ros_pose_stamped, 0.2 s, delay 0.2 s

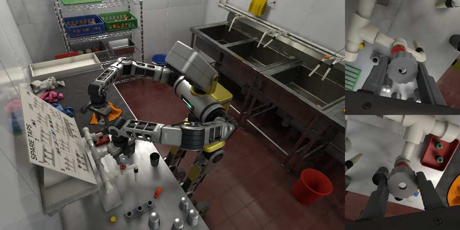R 505 -187 274, 0 0 -100, 52 -85 0, 43. L 494 82 275, -1 0 -100, -97 -26 1, 44. Base. Camera 643 662 1095, -41 -61 -68, -86 51 7
right_pose: {position: {x: 0.5048, y: -0.1874, z: 0.2736}, orientation: {x: -0.963, y: -0.271, z: 0.001, w: 0.000}}
right_gripper: {position: 0.0431}
left_pose: {position: {x: 0.4944, y: 0.0818, z: 0.2749}, orientation: {x: 0.794, y: -0.608, z: -0.003, w: 0.001}}
left_gripper: {position: 0.0439}
base: {forward: 0.0000, left: 0.0000, turn_left: 0.000}

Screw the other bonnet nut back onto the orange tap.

right_pose: {position: {x: 0.5047, y: -0.1874, z: 0.2736}, orientation: {x: -0.963, y: -0.271, z: 0.001, w: 0.000}}
right_gripper: {position: 0.0332}
left_pose: {position: {x: 0.5029, y: 0.0813, z: 0.2730}, orientation: {x: 0.815, y: -0.580, z: 0.000, w: -0.002}}
left_gripper: {position: 0.0336}
